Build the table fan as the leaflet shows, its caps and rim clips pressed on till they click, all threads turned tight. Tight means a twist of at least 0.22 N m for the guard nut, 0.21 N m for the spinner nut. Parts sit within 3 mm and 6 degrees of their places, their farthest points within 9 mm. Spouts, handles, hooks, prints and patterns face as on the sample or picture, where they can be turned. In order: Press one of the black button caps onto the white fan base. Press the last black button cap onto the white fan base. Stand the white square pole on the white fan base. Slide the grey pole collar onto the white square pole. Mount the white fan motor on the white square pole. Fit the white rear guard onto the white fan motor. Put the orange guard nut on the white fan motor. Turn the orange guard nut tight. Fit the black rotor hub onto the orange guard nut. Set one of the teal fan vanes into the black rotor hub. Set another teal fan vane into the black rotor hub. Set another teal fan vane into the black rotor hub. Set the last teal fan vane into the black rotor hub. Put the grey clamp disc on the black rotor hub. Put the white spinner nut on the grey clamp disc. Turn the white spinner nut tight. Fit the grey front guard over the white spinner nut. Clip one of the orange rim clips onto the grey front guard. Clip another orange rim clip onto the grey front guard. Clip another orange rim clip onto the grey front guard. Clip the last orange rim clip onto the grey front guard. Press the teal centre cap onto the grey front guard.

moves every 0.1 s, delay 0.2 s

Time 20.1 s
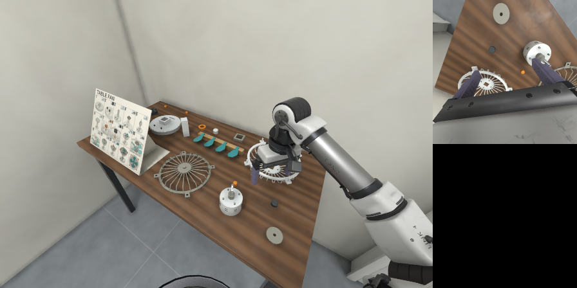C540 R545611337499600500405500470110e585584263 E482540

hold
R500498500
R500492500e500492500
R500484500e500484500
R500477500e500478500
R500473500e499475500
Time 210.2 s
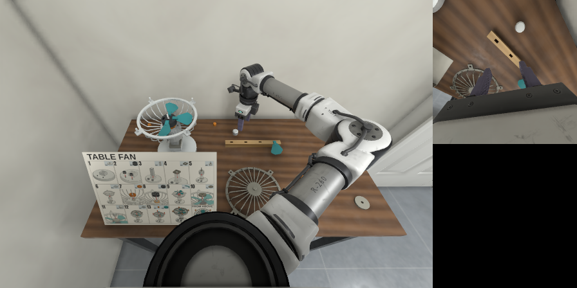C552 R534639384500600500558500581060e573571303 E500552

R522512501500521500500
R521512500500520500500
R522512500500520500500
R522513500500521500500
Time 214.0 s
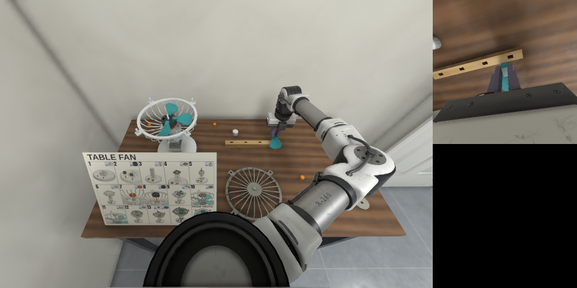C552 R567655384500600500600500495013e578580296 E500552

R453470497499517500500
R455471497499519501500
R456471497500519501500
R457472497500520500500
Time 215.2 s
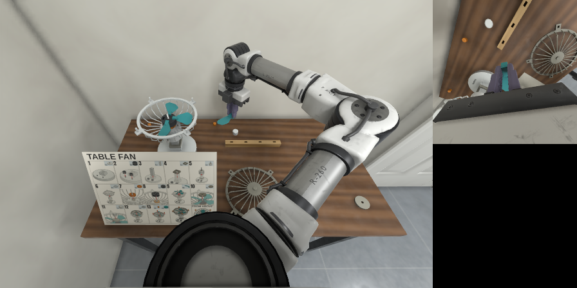C552 R511616381500600500564500423013e566557309 E500552

R454479498500520500500
R451483497500520500500
R450487497500520500500
R449491497500520500500
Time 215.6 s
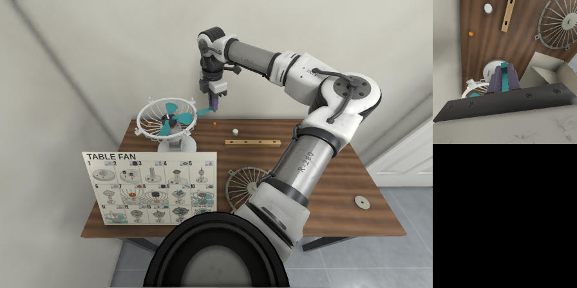C552 R494609380500600500543500410013e556550315 E500552

R449493497500520501500
R447494497500519501500e467495518
R446495497500518500500e464497518
R445499497500515500500
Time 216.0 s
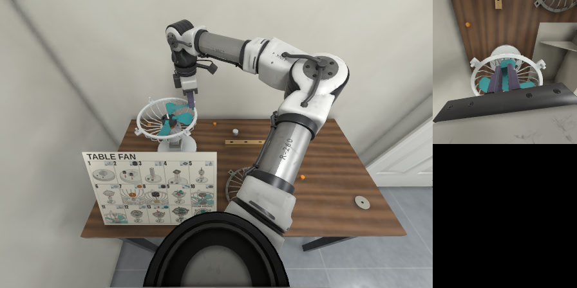C552 R473605379500600500517500401013e542546323 E500552

R447503498501512500500
R456509498501507500500
R469514499500504500500
R484520500
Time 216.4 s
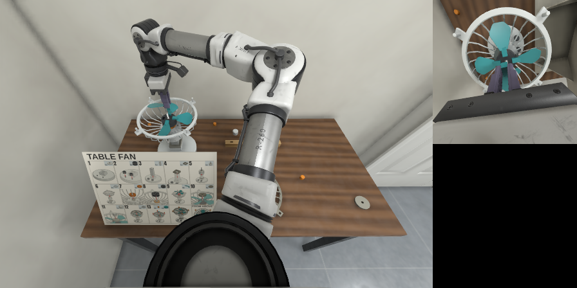C552 R450607378501600500499500400013e527546329 E500552

R494522500
R499516499
hold
hold
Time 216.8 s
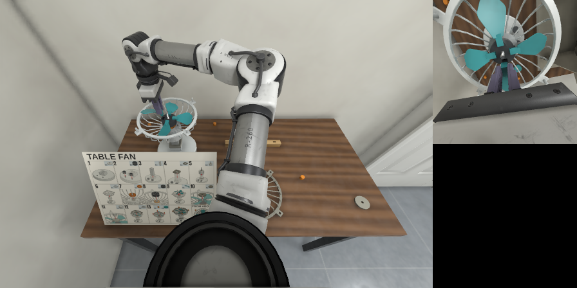C552 R447614378500600500498500400013e524549331 E500552

hold
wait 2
R501502500501500501500
R501505500501500502500
R501506500500500503500
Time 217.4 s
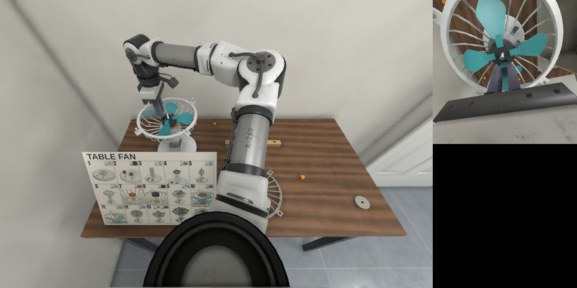C552 R447615378500600500498500400013e524550331 E500552

R500506500500500503500
R500506500
R500506500
R500506500
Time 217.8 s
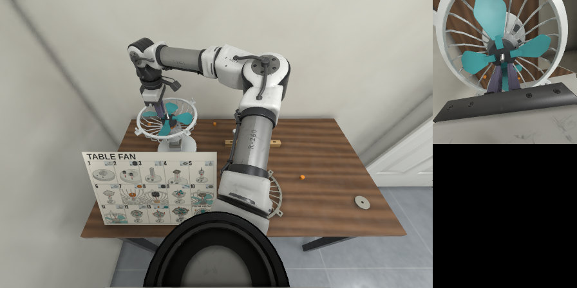C552 R447617378496600501498501400013e526551331 E500552

R500506500
R500506500
R500506500
R500506500
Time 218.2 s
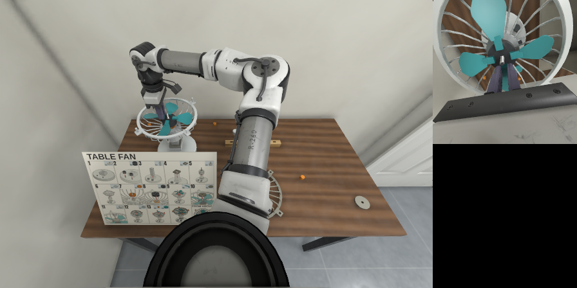C552 R447620378496600501498501400013e527552331 E500552

R500505500
R500503500
R500502500
hold
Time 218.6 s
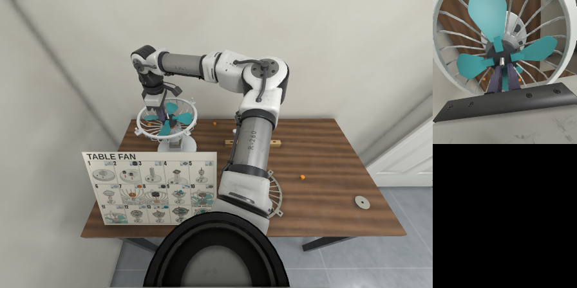C552 R447621378496600501498501400013e527553332 E500552

hold
R500501500
R500500500500500500511
hold
hold
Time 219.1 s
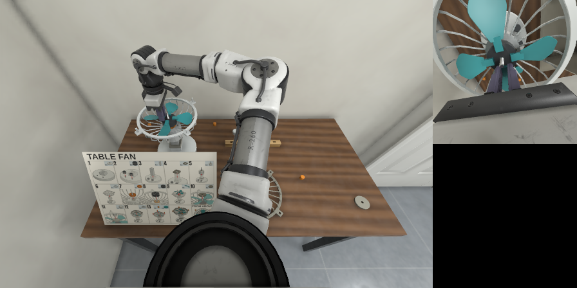C552 R447621378496600501498501400013e526553332 E500552

hold
hold
hold
R500498500500500500540
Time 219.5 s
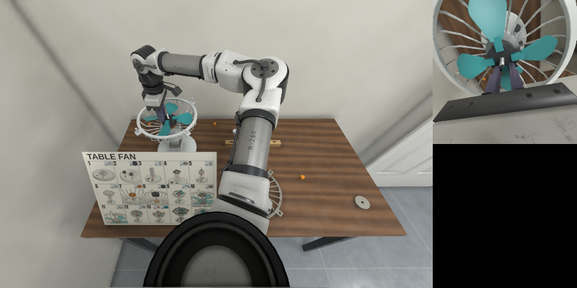C552 R447621378496600501498501400024e527553332 E500552

R501487500500500500540
R504477499500500500534
R515475495
R528481490
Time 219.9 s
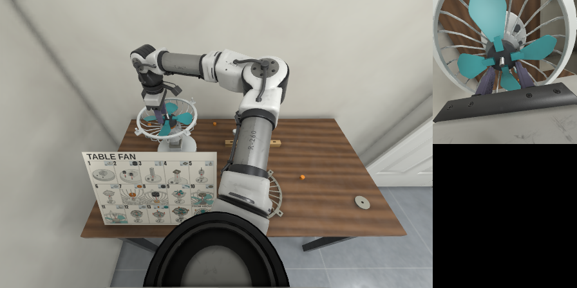C552 R448617378496600501498501400064e527551331 E500552

R543487486500498500500
R552490483500496500500e546494476
R556494481499495499500e548497472
R556499481499494499500e546500470
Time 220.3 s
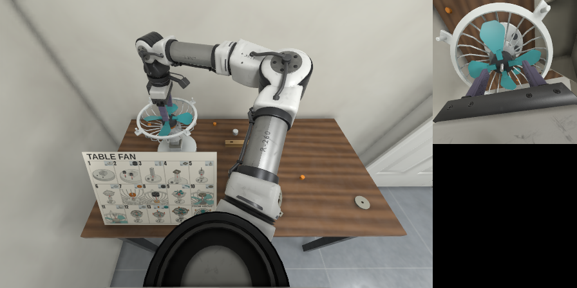C552 R461611374496600501500501400072e541546323 E500552

R556505481499493499500
R556510481500491500500
R555514482500490500500
R555517482500490499500
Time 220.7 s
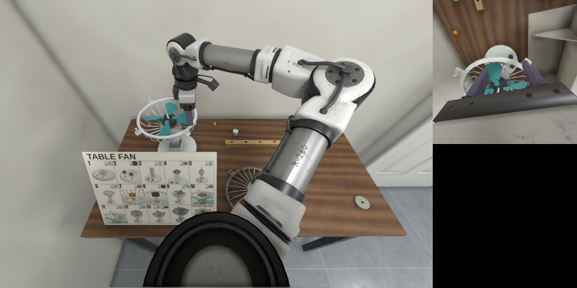C552 R484610366497600501509501400072e560547310 E500552

R554518482499490499500
R554519482499490499500
R554519482500490499500
R554519482500490499500e527516459
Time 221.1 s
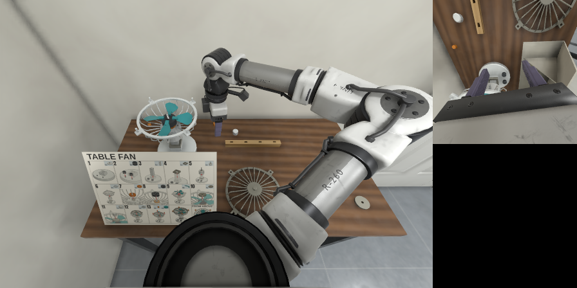C552 R506617358497600500523501403072e575552295 E500552

R554519482500490500500
R554519482500490500500
R554519482500490499500
R554519482500490499500
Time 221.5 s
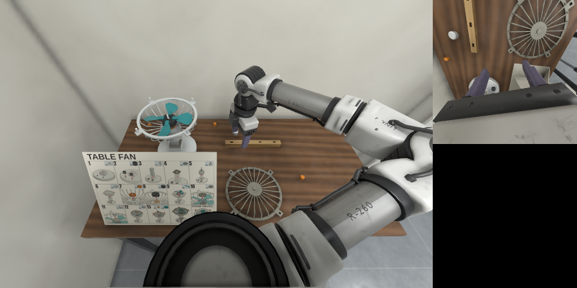C552 R531626350497600501539502408072e585558277 E500552

R553519483500490499500
R554519483500490500500
R554518483500490500500
R554518482500490499500
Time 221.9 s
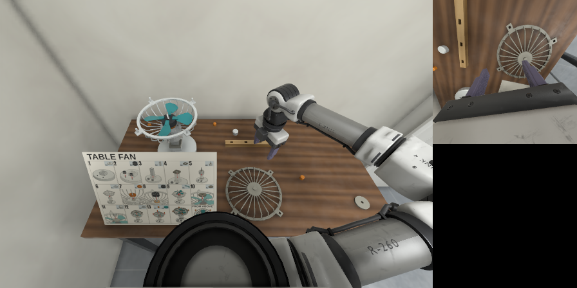C552 R553634343498600501552502414072e590563261 E500552

R553519482500490499500
R554519482500490499500
R554519483500490499500
R554518483500490499500
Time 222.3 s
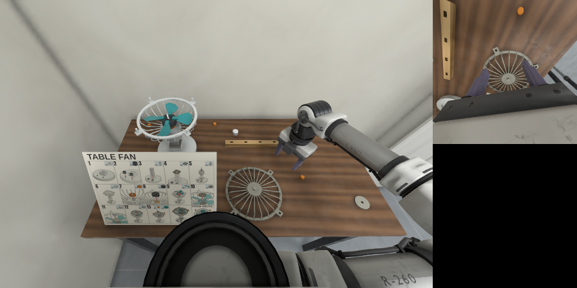C552 R572641336498600500562501421072e591567248 E500552

R554518483500490500500
R554518482500490500500e500516485
R554519482500490499500
R554519482500490499500
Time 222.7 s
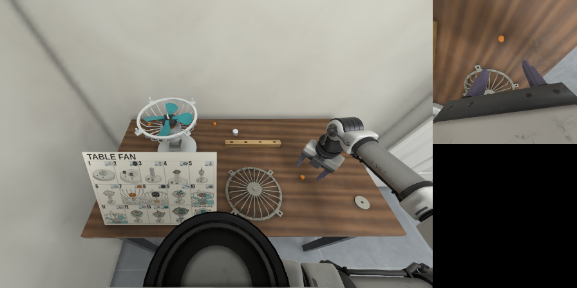C552 R595649329498600500572501431072e591573240 E500552

R554519483500490499500
R554518483501491499500
R554518483501493499500
R554518482500494499500
